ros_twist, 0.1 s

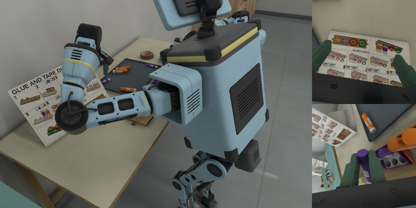R 410 -128 180, 44 72 -54, 5 -62 -79, 18. L 394 341 306, 20 1 -98, 0 100 1, 110. Base. Camera -361 750 833, 54 -55 -64, -73 -68 -3

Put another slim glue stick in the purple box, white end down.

right_twist: {linear: {x: -0.013, y: 0.024, z: -0.008}, angular: {x: -0.14, y: -0.63, z: 0.39}}
right_gripper: {position: 0.015}
left_twist: {linear: {x: 0.000, y: 0.000, z: 0.000}, angular: {x: 0.00, y: 0.00, z: 0.00}}
left_gripper: {position: 0.110}
cmd_vel: {linear: {x: 0.000, y: 0.000}, angular: {z: 0.00}}
